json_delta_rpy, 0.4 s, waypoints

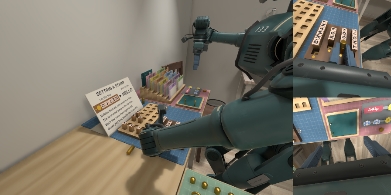R 330 -119 232, 0 0 -100, 0 -100 0, 110. L 361 266 43, -8 -88 -47, -100 10 -1, 14. Base. Camera 281 717 387, 35 -84 -40, -92 -38 -1

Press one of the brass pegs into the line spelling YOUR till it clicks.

{"right": {"position": {"x": 1.4, "y": 1.2, "z": -0.2}, "rotation": {"roll": -0.1, "pitch": 0.1, "yaw": 0.0}}, "left": {"position": {"x": -0.3, "y": 4.2, "z": -0.7}, "rotation": {"roll": 2.0, "pitch": -0.1, "yaw": 0.4}, "grip": 0.00}, "base": {"forward": -0.1, "left": 0.0, "turn_left": 0.0}}
